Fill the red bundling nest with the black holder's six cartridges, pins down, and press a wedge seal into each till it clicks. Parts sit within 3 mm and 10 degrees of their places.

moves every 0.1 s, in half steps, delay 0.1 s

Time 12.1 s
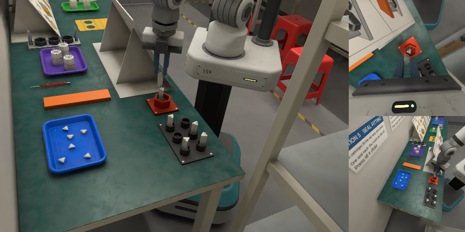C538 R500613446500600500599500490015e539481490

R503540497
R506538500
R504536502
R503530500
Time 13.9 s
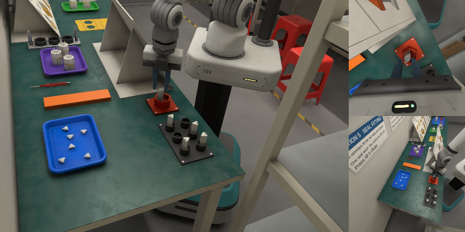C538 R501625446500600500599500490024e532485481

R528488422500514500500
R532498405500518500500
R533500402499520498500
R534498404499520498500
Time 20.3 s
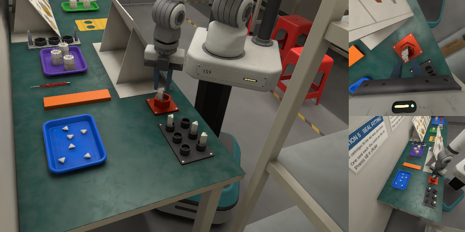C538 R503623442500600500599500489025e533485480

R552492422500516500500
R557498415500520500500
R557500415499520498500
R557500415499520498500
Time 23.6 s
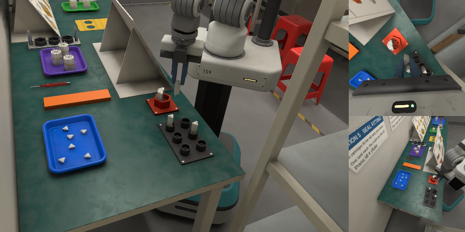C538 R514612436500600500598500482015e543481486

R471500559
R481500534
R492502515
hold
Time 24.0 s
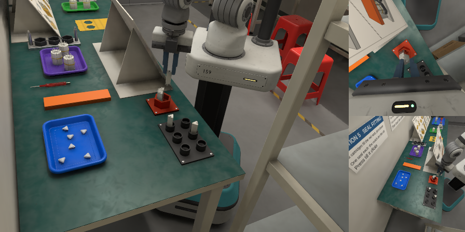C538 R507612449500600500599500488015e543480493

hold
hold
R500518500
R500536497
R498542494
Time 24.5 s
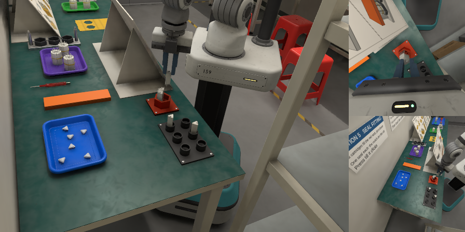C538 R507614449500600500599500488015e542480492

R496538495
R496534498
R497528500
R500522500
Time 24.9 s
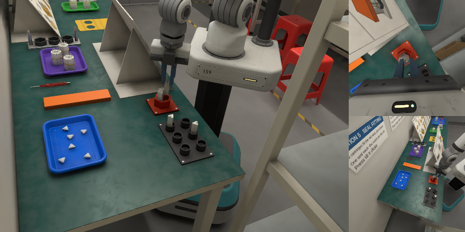C538 R506622448500600500599500488015e536483484

R500516500
R500508500
R500502500
hold
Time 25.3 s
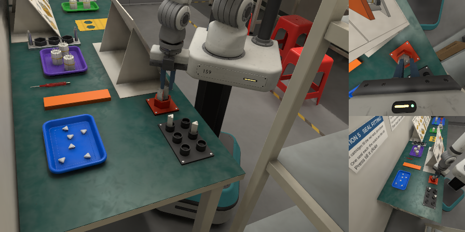C538 R506626448500600500599500488015e534485481

R500500500
R500500500500498500510
hold
hold
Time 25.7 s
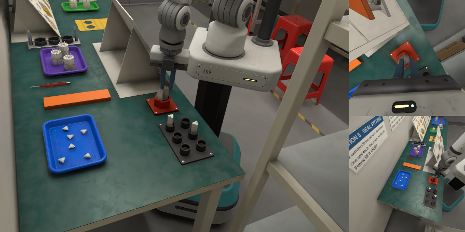C538 R506626448500600500599500489020e533485481

hold
R500496500
R503482495
R509470482
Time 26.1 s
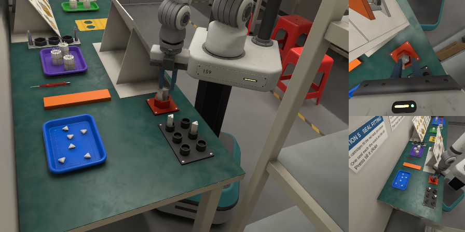C538 R506626448500600500599500489025e534485481

R524474454500494500500
R539486425500486500500
R546496412500482500500
R549500412499480498500
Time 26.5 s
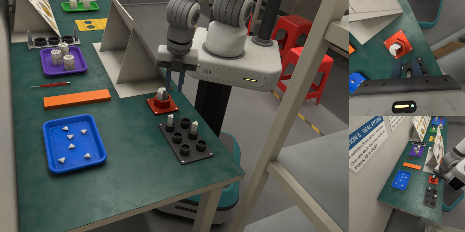C538 R512621436499600500600501496025e538484481

R549500412499480498500
R547502413499482498500
R539506425499484498500
R530510443499488498500
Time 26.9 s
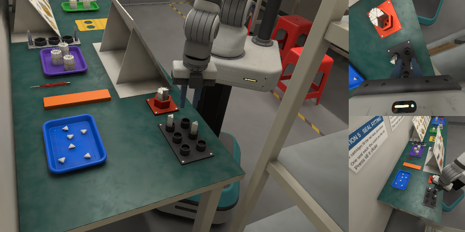C538 R523621418500600500600500510025e542487470

R522520461499492498500
R514528473
R505528488500498500500
R502522496
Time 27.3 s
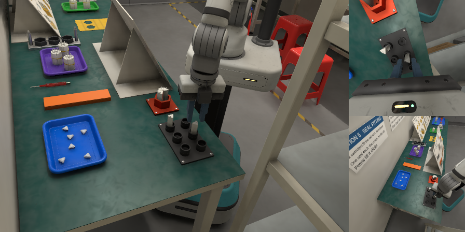C538 R526625410500600500599500515025e543491462

R500512500
hold
hold
R501500502
R501500502500500500488
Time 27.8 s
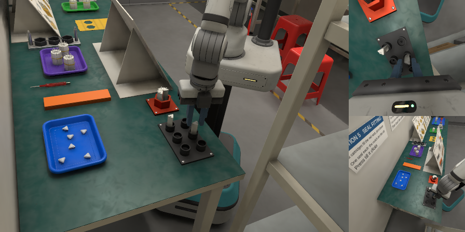C538 R527628410500600500599500515025e542493460

R500500500
hold
hold
hold
hold
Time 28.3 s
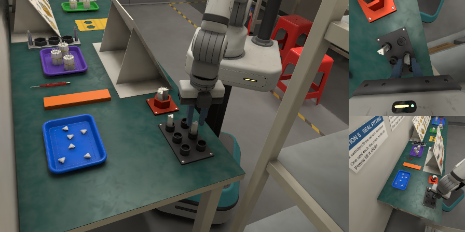C538 R527629410500600500599500515020e542493460

R500496500500500500496
R500478500
R500456503
R493434516500504500500
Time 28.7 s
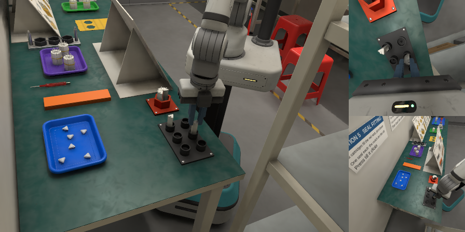C538 R527628410500600500599500515015e542492461

R483426533500510500500
R468446558500516500500
R456474579500518500500
R453492587500520500500
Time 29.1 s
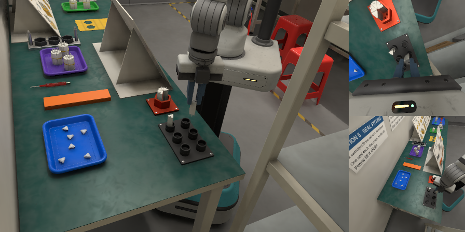C538 R524614415500600500599500511015e544485475

R453498587501520502500
R453502587501518502500
R456502581501516502500
R466500562501510502500
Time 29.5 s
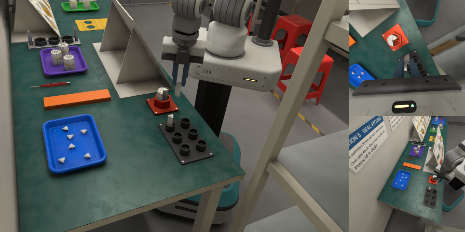C538 R514612433500600499600500496015e543481486

R478500542
R488500520
R495500507502502499500
hold
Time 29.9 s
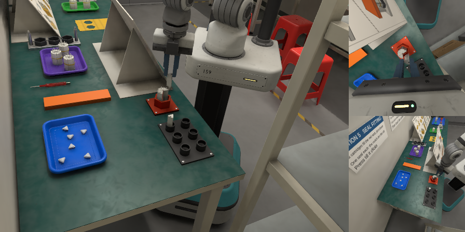C538 R507612446500600500599500490015e543480491

R500500500500500500500
R500504500
R500518500
R499536498500498500500
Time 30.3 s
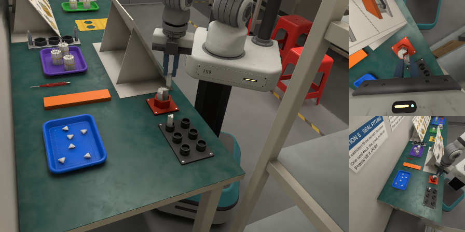C538 R507613446500600500599500489015e543481491

R494542500
R493540501
R496534501
R498528501
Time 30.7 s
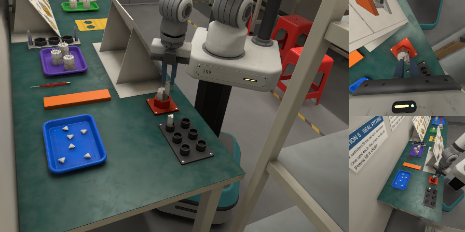C538 R506621446500600500600500490015e537483484

R500522500
R500516500
R500510500
hold
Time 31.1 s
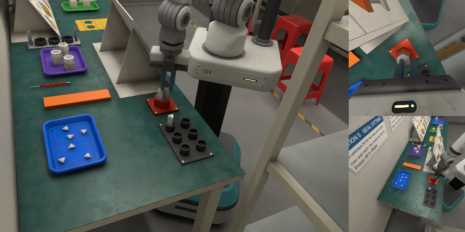C538 R506626446500600500600500490015e534485480

hold
hold
R500498500500500500510
R500498500500500500509
hold
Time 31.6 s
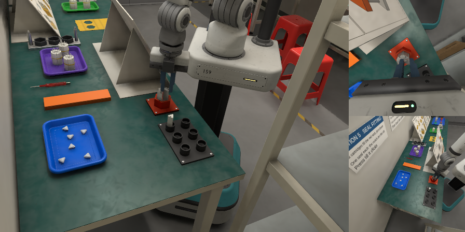C538 R506626446500600500600500490018e533485480

hold
R502490496
R501474489500504500500
R503470479500514500500
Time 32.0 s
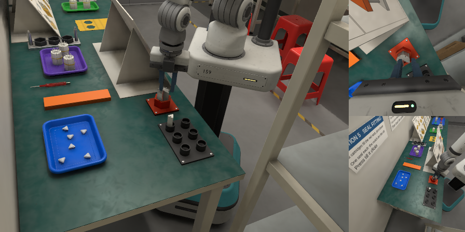C538 R506626445500600500600500490024e534485480

R506480466500526500500
R505492459500534500500
R505498459500536500500
R505500462499538498500
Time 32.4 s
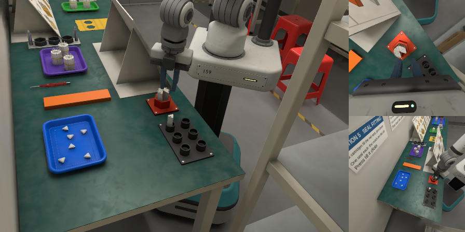C538 R507621440500600500597500476024e537484480

R506500464499538498500
R505500462500536500500
R505500462500536500500
R505500462500536500500
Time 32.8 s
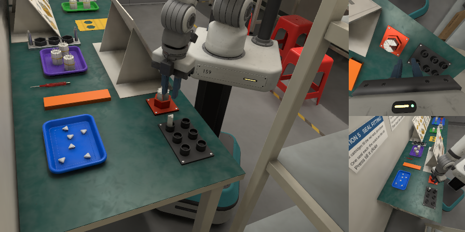C538 R508621432500600500587500450024e536486476

R504502465500538500500
R506502464497538500500
R506504464497536500500
R504512468500534500500
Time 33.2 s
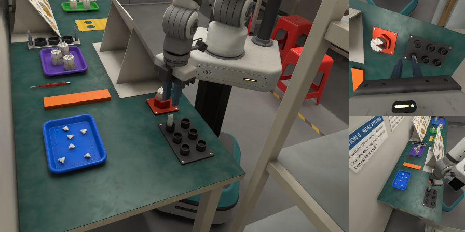C538 R509621424500600501569501428024e536488471

R503522469500530500500
R502528477500520500500
R501528489
R502522499
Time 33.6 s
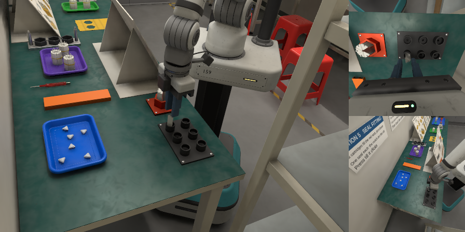C538 R510626416500600501549501413024e535491465

hold
hold
hold
hold
